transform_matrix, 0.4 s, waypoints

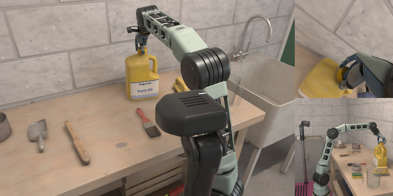R 912 -63 1144, 2 0 -100, 97 -24 1, 15, tips 0 17 104, 21 58 105, 7 30 85, -13 67 102, -24 81 89. Camera -75 411 1560, 75 -39 -54, -46 -89 1
matrix: 0.244 0.970 0.016 0.912 0.970 -0.244 0.003 -0.063 0.007 0.015 -1.000 1.144; gripper: 0.015; thumb: 0.000 0.017 0.104; index: 0.021 0.058 0.105; middle: 0.007 0.030 0.085; ring: -0.013 0.067 0.102; little: -0.024 0.081 0.089

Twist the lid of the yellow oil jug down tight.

matrix: 0.477 0.879 -0.001 0.917 0.879 -0.477 0.010 -0.062 0.008 -0.006 -1.000 1.124; gripper: 0.000; thumb: 0.020 0.051 0.095; index: 0.019 0.047 0.102; middle: 0.005 0.032 0.089; ring: -0.011 0.047 0.097; little: -0.023 0.081 0.089
